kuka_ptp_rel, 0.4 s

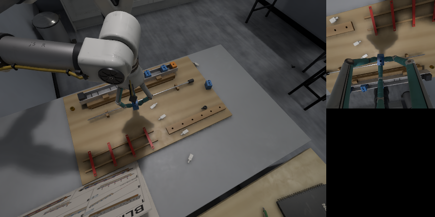R joints 107 39 -99 101 -80 88 13, 497 -95 93, -8 0 -100, -67 -74 5, 20, tips 0 -17 199, 15 9 199, -13 7 199. Torso joints 247. Base. Camera 819 -149 607, -43 23 -87, 43 90 3

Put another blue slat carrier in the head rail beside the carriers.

PTP_REL {A1 0.28, A2 7.92, A3 1.71, A4 12.68, A5 2.68, A6 2.45, A7 -2.52}
GRIP(5.2)
SET_index({index_x -0.2, index_y -1.1, index_z -0.1})
SET_middle({middle_x 0.2, middle_y 1.2, middle_z -0.2})
